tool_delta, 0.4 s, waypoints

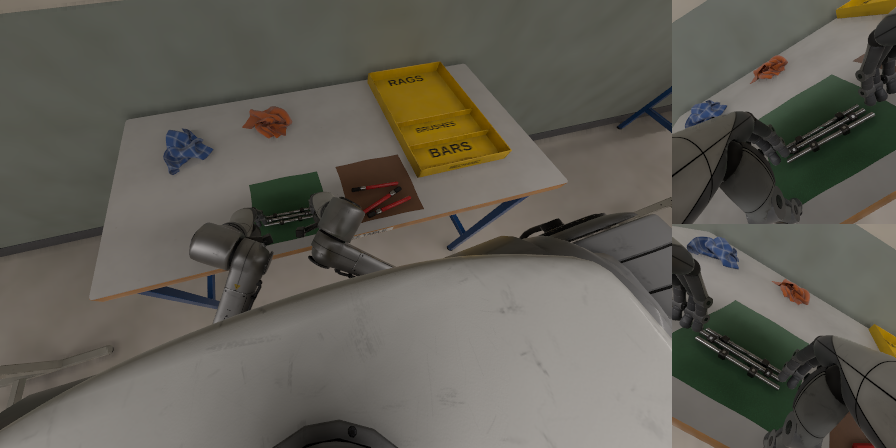R -54 606 306, -12 99 -3, -24 0 97, 62, tips 12 8 134, 24 88 136, 7 87 135, -12 86 131. L -216 608 265, 12 99 3, 24 0 -97, 54, tips 13 -18 134, 24 -89 135, 6 -86 135, -11 -87 131. Base. Camera 1463, 0 90 44, 100 0 0

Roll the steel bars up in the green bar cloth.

R500501505500500500473t503515500i500485500m500488500r500488500 L500500505500500500476t501490500i500514500m500512500r500512500 B500500500
